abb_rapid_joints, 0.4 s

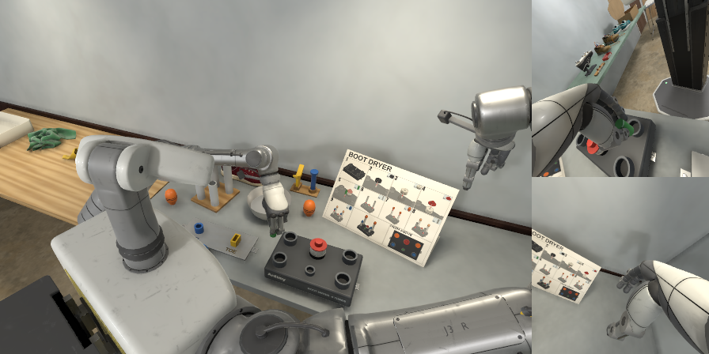R joints 94 68 -65 77 -99 79 -145, 721 -291 519, 0 0 -100, 100 -8 0, 69, tips 12 8 134, 26 93 135, 7 94 135, -11 43 71. L joints 51 56 -49 115 105 -76 -53, 515 153 196, 0 1 -100, 43 90 0, 13, tips 17 -38 133, 26 -66 135, 7 -68 134, -11 -47 60. Torso joints 765. Base. Camera -64 -377 993, 58 55 -60, 69 -73 -1
T_ROB_R: MoveAbsJ [94.1,68.4,-64.7,76.9,-99.5,79.3,-145.1], vmax, fine, tool0;
T_ROB_R: g_MoveTo 69.5;
T_ROB_R: Set_thumb [11.6,7.8,134.0];
T_ROB_R: Set_index [26.1,93.4,135.4];
T_ROB_R: Set_middle [6.7,93.6,135.3];
T_ROB_R: Set_ring [-10.7,43.5,71.4];
T_ROB_L: MoveAbsJ [51.0,55.6,-48.8,115.1,104.8,-76.4,-53.5], vmax, fine, tool0;
T_ROB_L: g_MoveTo 12.8;
T_ROB_L: Set_thumb [16.6,-38.0,132.7];
T_ROB_L: Set_index [25.7,-66.5,135.0];
T_ROB_L: Set_middle [6.7,-67.7,134.3];
T_ROB_L: Set_ring [-10.9,-47.0,60.2];
Set_torso [765.0];
Set_base [0.0,0.0,0.0];

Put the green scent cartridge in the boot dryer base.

T_ROB_R: MoveAbsJ [94.1,68.4,-64.7,77.0,-99.5,79.3,-145.1], vmax, fine, tool0;
T_ROB_R: g_MoveTo 69.6;
T_ROB_R: Set_thumb [11.9,7.8,134.0];
T_ROB_R: Set_index [26.0,93.5,135.4];
T_ROB_R: Set_middle [6.6,93.3,135.3];
T_ROB_R: Set_ring [-10.8,43.3,71.2];
T_ROB_L: MoveAbsJ [54.5,42.5,-54.2,109.1,96.4,-73.8,-47.7], vmax, fine, tool0;
T_ROB_L: g_MoveTo 0.0;
T_ROB_L: Set_thumb [16.6,-62.0,122.7];
T_ROB_L: Set_index [23.1,-52.9,129.8];
T_ROB_L: Set_middle [6.2,-54.9,129.0];
T_ROB_L: Set_ring [-10.9,-46.3,60.5];
